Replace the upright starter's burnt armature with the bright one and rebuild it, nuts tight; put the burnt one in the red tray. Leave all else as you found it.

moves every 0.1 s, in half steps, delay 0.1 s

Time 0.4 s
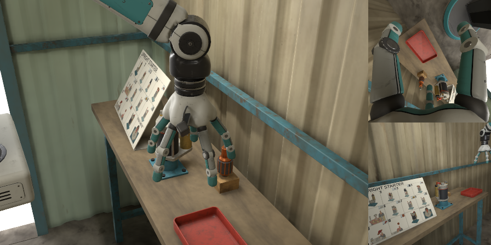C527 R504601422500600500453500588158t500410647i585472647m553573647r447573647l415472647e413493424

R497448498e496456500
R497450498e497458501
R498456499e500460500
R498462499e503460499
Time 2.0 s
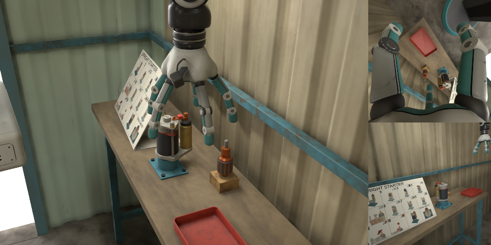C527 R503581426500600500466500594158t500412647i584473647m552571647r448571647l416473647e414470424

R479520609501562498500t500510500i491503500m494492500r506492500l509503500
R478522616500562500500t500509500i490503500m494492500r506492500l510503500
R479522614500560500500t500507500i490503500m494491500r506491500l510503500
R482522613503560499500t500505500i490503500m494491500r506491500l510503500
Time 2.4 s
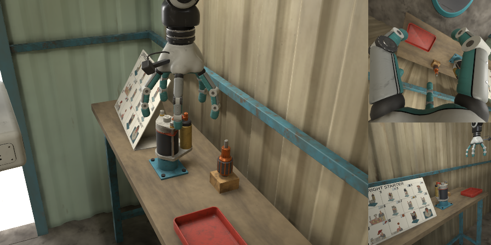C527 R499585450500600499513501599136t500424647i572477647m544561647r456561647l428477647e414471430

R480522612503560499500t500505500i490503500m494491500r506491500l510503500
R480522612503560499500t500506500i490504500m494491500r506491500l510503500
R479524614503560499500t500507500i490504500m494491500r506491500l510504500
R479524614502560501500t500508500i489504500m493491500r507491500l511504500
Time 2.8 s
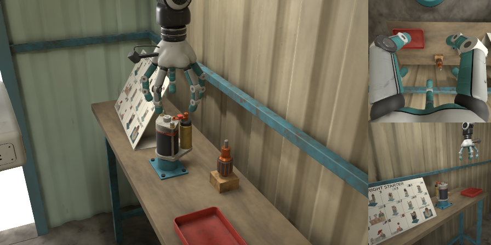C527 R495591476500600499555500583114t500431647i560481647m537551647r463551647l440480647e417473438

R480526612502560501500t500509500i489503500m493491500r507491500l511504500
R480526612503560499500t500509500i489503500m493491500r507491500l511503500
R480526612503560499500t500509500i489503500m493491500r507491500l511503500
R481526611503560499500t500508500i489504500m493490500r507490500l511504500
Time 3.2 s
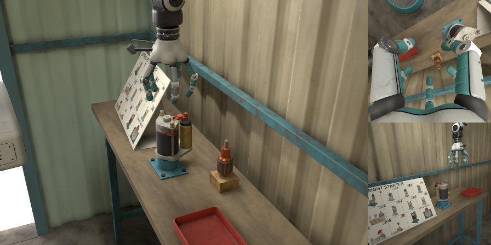C527 R491597501500600499586500550089t500442647i547484647m529540647r471540647l453485647e422477449

R481528611501560498500t500509500i488504500m493490500r507490500l511504500
R481530611500560500500t500510500i488504500m493490500r507490500l511504500
R481534611502560501500t500511500i488504500m493490500r507490500l512504500
R483538607503560499500t500511499i489504499m493490499r507490499l512504499
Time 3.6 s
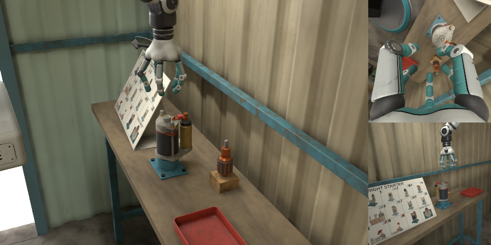C527 R486604526500600498600500507063t500453647i534489647m521529647r479529647l465489647e426485463

R483540600503560499500t500511499i489504499m493490499r507490499l512504499
R486540576503558499500t500511500i494502500m496495500r504495500l506502500
R491538549503556499500t500512500i495501500m497496500r503496500l505501500
R496528521503548499500t500511500i497501500l503501500
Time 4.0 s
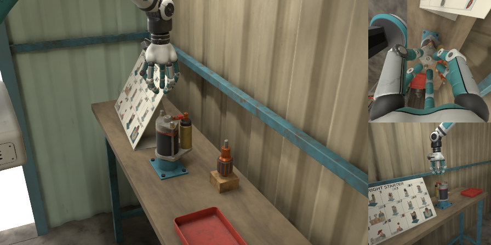C527 R483613546500600499593500463038t500467647i523493647m514519647r486519647l477493647e429496477

R501520503503538499500t500504498i493502497m496494497r504494497l507502497
R500510496501522498500t500516491i475508485m485479485r515479485l525508485
Rt500502500i500500501m500500501r500500501l500500501
Rt500499503i506498504m504505504r496506504l494498504
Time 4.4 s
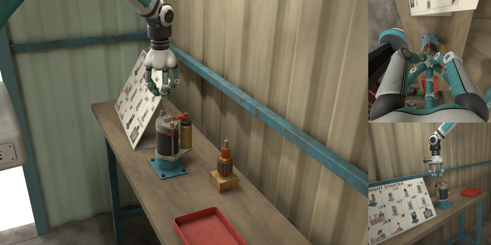C527 R483617548500600499582500442010t500481642i509496641m506508641r494508641l491496641e430500479

Rt500495505l488498506
Rt500506497i492503495m494493495r506493495l508503495
Rt500502500i502499500m501502500r499501500l498499500
Rt500500501i503499501r498502501l497499501
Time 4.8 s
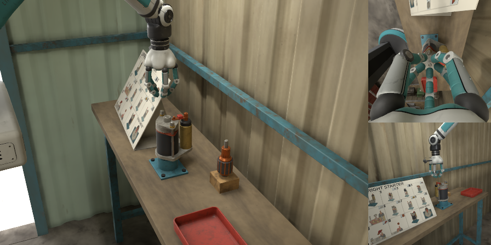C527 R483617548500600499582500442017t500481644i514495644m509512644r491513644l486495644e430500479

hold
hold
hold
R499496494
hold
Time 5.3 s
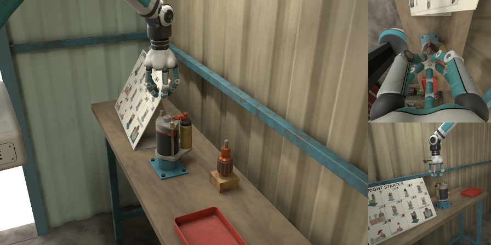C527 R483617548500600499582500442026t500479647i520493646m512517646r487517647l480493646e430500479

R499496494
hold
hold
hold
R498506496500522500500
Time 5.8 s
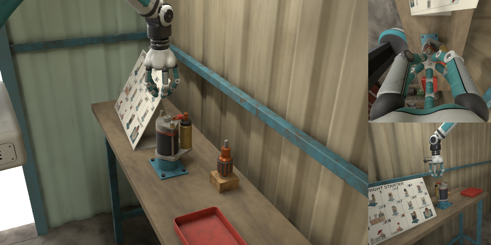C527 R483617548500600500582500442027t500479647i520493647m512517646r487517647l480493646e430499479

R499514494500542500500
R499516494500556500500
R500516493502564501500
R500518493502568501500
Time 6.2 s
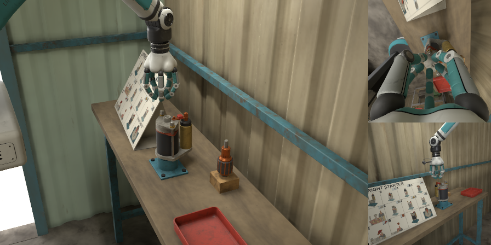C527 R483620547500600499558500419027t500479647i520493647m512517646r487517647l480493646e431501480

R499516494500568500500
R498514496498568499500
R498514496501568498500
R499516494501568498500
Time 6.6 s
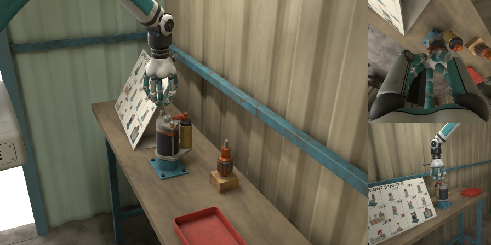C527 R483624547500600499510500400027t500479647i520493647m512517646r487517647l480493646e432502481

R499518494500566500500
R499518497500558500500
R499520497500548500500
R499524497500528500500
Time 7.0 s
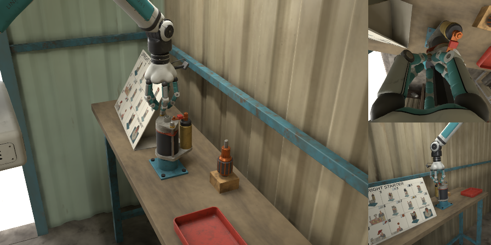C527 R483628546500600500464500407027t500479647i520493647m512517646r487517647l480493646e432504482

R499526497501510498500t500502500i499501500m500499500r501499500l501500500
R498518496t500505500i495502500m498497500r503496500l504501500
R498506496t500505500
Rt500505500i495502500m497497500r503496500l504502500
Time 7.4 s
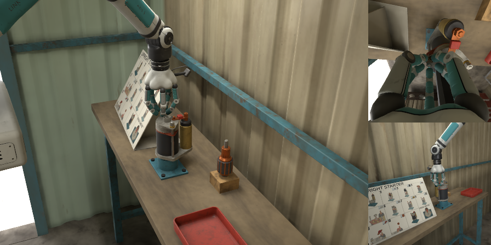C527 R483633546500600500456500410022t500482647i518494647m512516646r489515647l482494646e433507483

Rt500505500i495502500m497496500r503496500l504502500
Rt500505500i495502500r503496500l504502500
Rt500500499i495501500m497496500r504496500l505501500
Rt500499499i499500499m497496500r504495499l505501500
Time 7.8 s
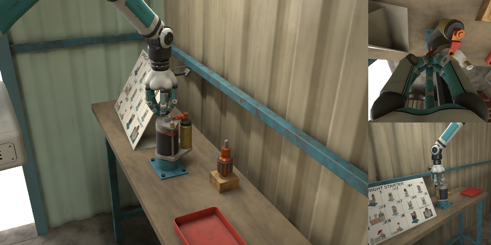C527 R483633547500600500456500410013t500486648i513496647m509512647r492511647l486496647e433507483

Rm497496500r501499499l500500499
R499498497500492500500t500501499i496501498m499499499r502497498l503501498
R499498497500456500500t500507497i488504494m495494495r506492494l510504494
R499498497500418500500t500511495i483506491m492489491r510486491l516506491
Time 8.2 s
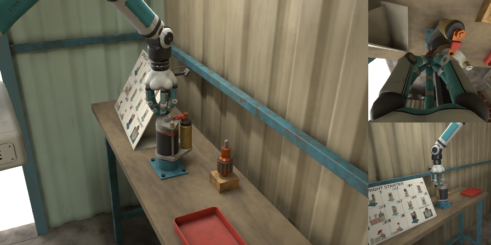C527 R483633546500600500462500407011t500485646i513496647m507510647r492510647l486495647e433507483

R499496497500400500500t500511494i483505490m492488491r511486490l516506490
R499496497500396500500t500512493i481505488m491486489r512485488l518507488
R499496497500394500500t500513492i479504486m490485488r513483486l520507487
R499494497500394500500
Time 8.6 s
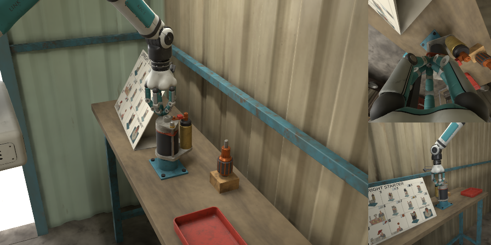C527 R483634546500600500536500407008t500486646i512498647m506509646r493509647l488496646e434507483

R498494496500396500500i479504487
R497494498500396500500
R498494496499396502500
R498494496499396502500
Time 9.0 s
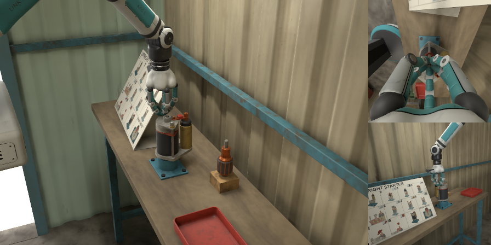C527 R483633547500600500592499460008t500487646i512497647m507509646r493509647l488497646e433507483

R498494496500396500500
R498494496500394500500i479503487l520505488
R498494496500394500500
R498494496500396500500
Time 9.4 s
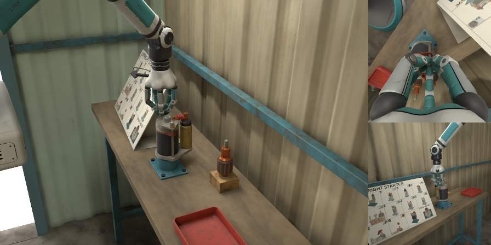C527 R483633547500600500593500538008t500487646i511497647m507509646r493509647l488496647e433507483

R498494496500396500500
R499494494499396502500
R499494494499396502500
R499494494500396500500
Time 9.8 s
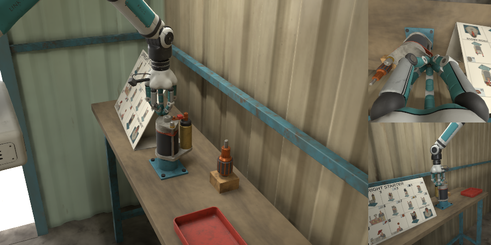C527 R483633547500600500538500592008t500487646i511497647m507509646r493509647l488496647e433507483

R499494494500396500500
R499494494500394500500i479503487l521505487
R499494494500394500500
R499494494500396500500
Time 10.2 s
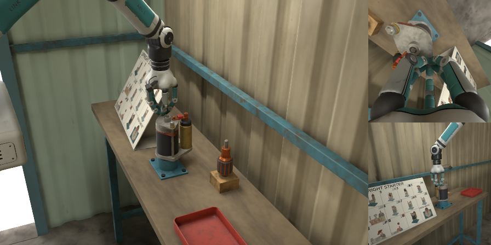C527 R483633547500600500460500592008t500487646i511497647m506509646r493509647l488496647e433507483

R500494496500396500500
R500494496500396500500
R500494496500396500500i479502487m490486490l521505486
R500494496500396500500
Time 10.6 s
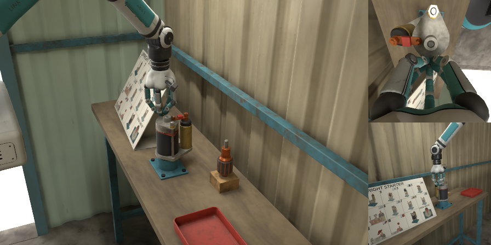C527 R483633547500600500407500536008t500487646i511497647m506509645r493509647l488496647e433507483

R500494496500396500500t500512493i481503488m491488490r512485488l519504487
R502494497500396500500t500505497i491501495m496494496r506493495l509502495
R501494498500396500500t500499500i500501500m500500499r500501500l500500501
R499494497503422499500i501500500l499500500
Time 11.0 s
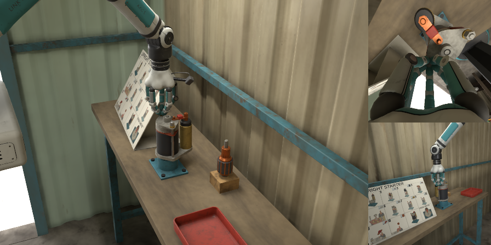C527 R483633547500600499409499459009t500486646i512497647m507509646r493510647l487496647e434507483

R499496497503466499500t500499500m500500499r500500499
R499496497500520500500i500499499m500500499r500500499l499500499
R499498497500570500500t500498499i501499499m501501499r499501499l499500499
R499498497500596500500t500495500i506497499m504505500r496505499l494498499
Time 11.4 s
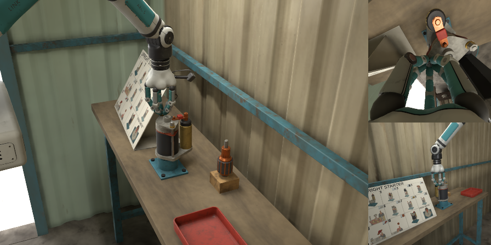C527 R483633547500600500413500451013t500485646i513497647m508511646r492511647l485496647e434507483

R499498497500604500500t500494500i509496499m506507500r494508499
R499498497500604500500i507497500m505506501r495507500l495498500
R498498496500604500500m502503501r498503500
R498498496500606500500
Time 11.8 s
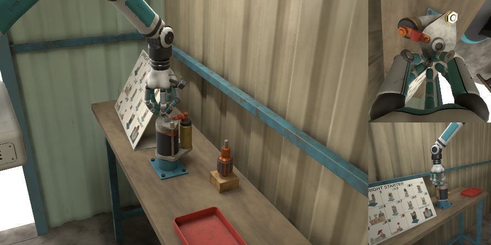C527 R483633547500600500403500526027t500479646i520493646m513517646r487518646l480494646e434507483

R499498497500606500500r501499500
R499498497500604500500i500500501
R499498497500604500500
R499496497500604500500i499500500
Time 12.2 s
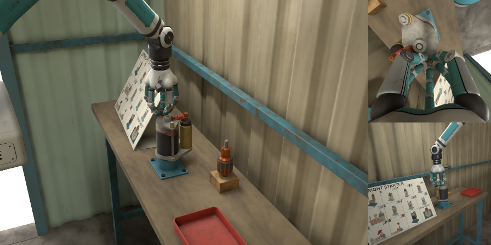C527 R483633547500600500451500587027t500478646i521493647m513517646r487518646l479493647e433507483

R499496497500604500500
R498498496500604500500
R498498496500604500500
R499498497500604500500
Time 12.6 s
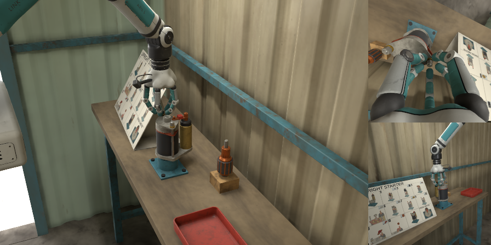C527 R483633547500600499528500596027t500478646i520493647m513517646r487517646l479493647e433507483

R499498497500604500500
R499498497501606498500
R499496497501606498500
R499496497502604501500
